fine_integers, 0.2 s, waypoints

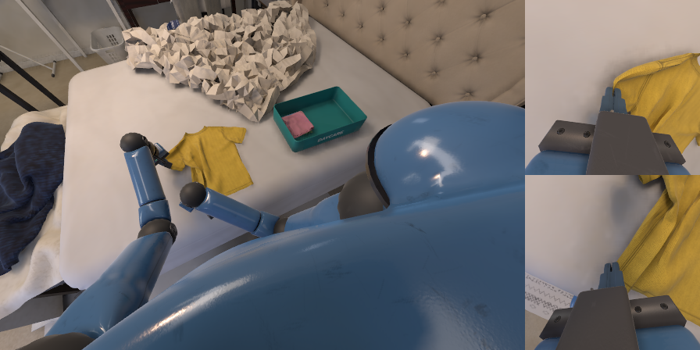R 447 112 44, 40 21 -89, 55 -83 5, 2. L 677 174 52, 28 -5 -96, 34 -93 15, 3. Base. Camera 88 -29 735, 42 -22 -88, -45 -89 0
44658,11239,4447,-28463,-8788,-6910,177,67658,17449,5188,29589,5607,4048,290,0,0,0

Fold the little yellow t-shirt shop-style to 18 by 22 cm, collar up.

44637,12130,4444,-28446,-8787,-6887,0,68532,19125,5316,29840,4451,4601,527,4,0,0
